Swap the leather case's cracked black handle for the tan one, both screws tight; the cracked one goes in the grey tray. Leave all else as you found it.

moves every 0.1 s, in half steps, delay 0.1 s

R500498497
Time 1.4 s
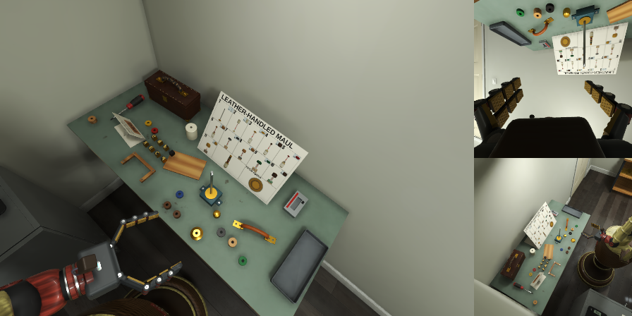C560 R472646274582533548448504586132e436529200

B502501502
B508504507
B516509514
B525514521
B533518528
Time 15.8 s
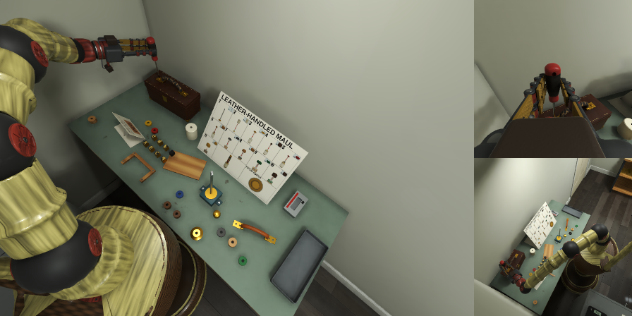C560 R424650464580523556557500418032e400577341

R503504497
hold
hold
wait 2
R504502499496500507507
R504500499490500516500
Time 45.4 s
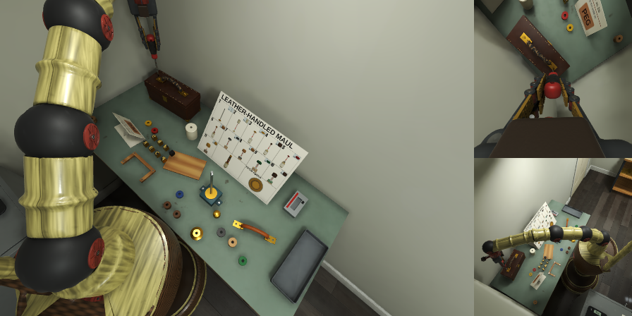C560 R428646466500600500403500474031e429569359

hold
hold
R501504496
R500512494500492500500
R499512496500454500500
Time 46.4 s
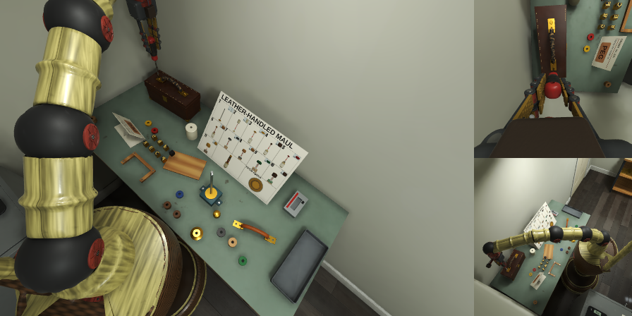C560 R427648466501600500463500407031e429570360

R497498494501380501500
R499498493501380501500
R499498493500380503500
R500498494500380503500
R501498493500378503500
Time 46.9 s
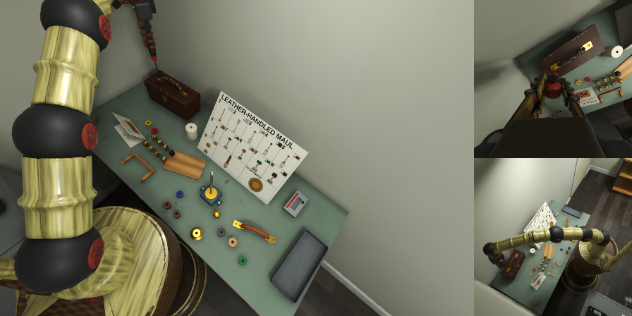C560 R426648466501600500562500422031e428569359

R500498492500378503500
R500498492499380501500
R500498492500380500500
R503498491499380501500
R504498490499380501500
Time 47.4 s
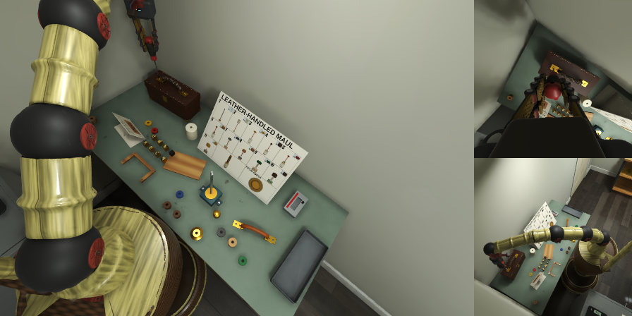C560 R426648465501600501599499516031e428568358

R504498493499380501500
R504498493500380500500
R504498493500378500500
R506498494500378500500
R504498496499380499500
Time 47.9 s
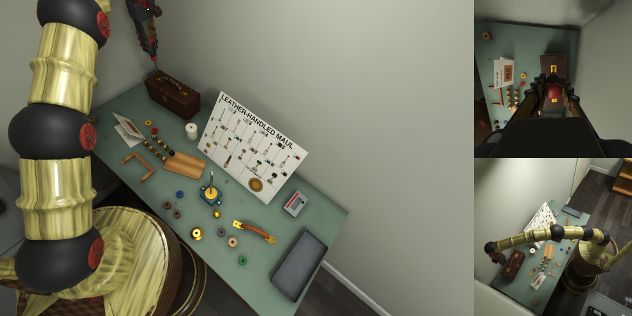C560 R427648464500600501535499594031e429567358

R504498496499380499500
R504498496501380499500
R504496496500388500500
R504490496
R501482496499494499500
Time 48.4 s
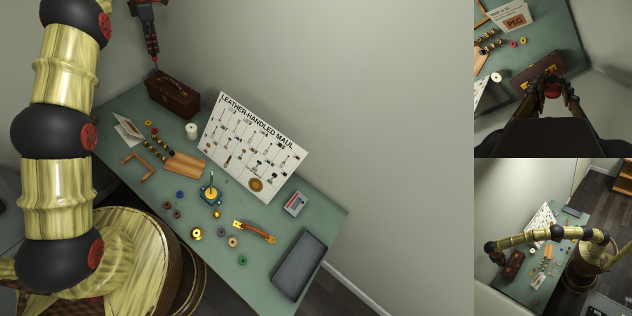C560 R427648465499600500447500585031e429568359

R501478493499554499500
R499482493499594499500
R500492494500614500500
R499496496500618500500
R500496497500618500500
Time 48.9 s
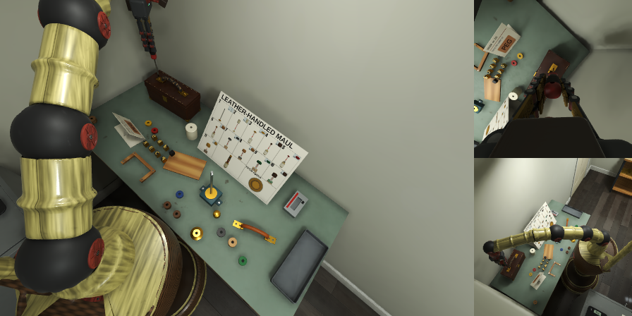C560 R427646464500600500519500598031e429567358

R499494496500618500500
R499496496500618500500
R499496496499618501500
R499496499499618501500
R501496499500618500500
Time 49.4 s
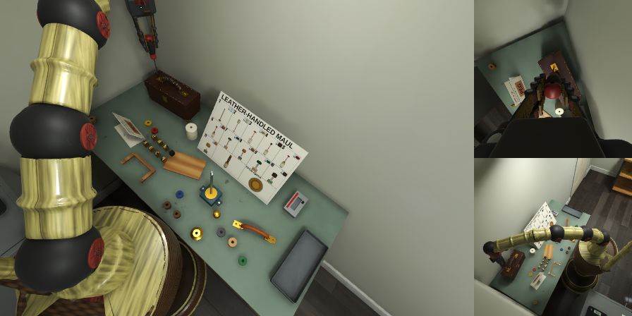C560 R426646465500600500594500534031e429568358

R501496499500618500500
R501494499500618500500
R501494499499618501500
R503498497499618501500
R503496497500620500500
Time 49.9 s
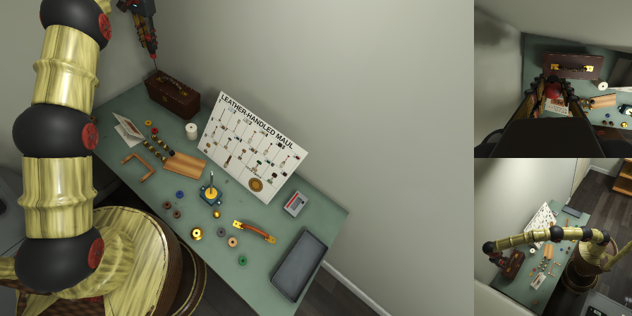C560 R426646465500600500577500436031e429569359

R503496497500620500500
R503494497500618500500
R506496497500618500500
R506496497500618500500
R504496496499618501500
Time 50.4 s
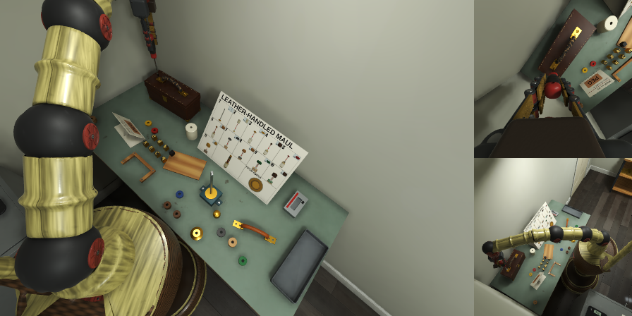C560 R427646466500600500484500401031e429569359

R503496494499618501500
R503496494500618500500
R504496493500618500500
R504494493500612500500
R503494494500574500500
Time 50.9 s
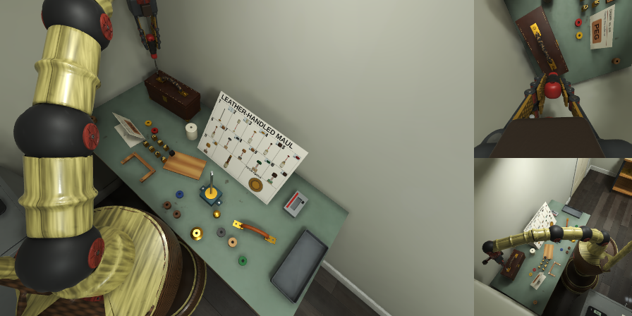C560 R427646465500600500408500462031e429568359

R501496496
hold
R501496496500500500500
hold
hold
hold
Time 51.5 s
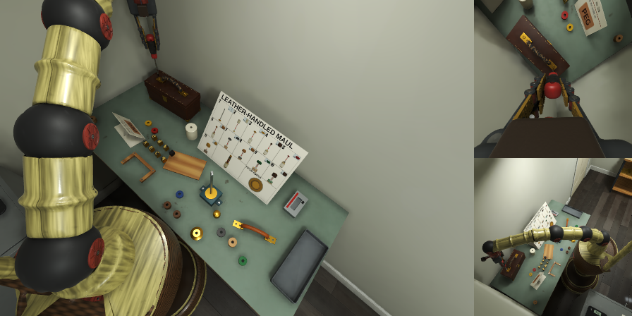C560 R427646466500600500403500474031e429568359

R503504494
R503512494500492500500
R501514496500454500500
R500506497500410500500
R500502497501384499500
R499500496501378501500
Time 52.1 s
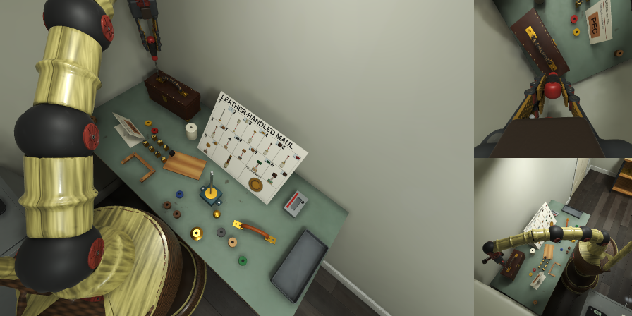C560 R428648466500600500416500446031e429569360

R499500496501378501500
R499500496501378501500
R499500496500378500500
R499500496500380500500
R500500494501380501500
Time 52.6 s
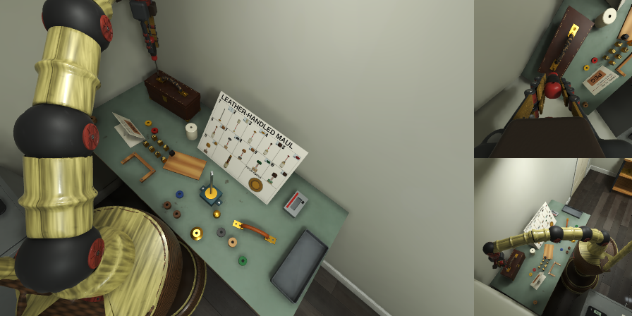C560 R427648466501600500517500401031e428570360

R500500492501378501500
R500500492501378501500
R499500493500378500500
R501500493499378501500
R501500493499378501500
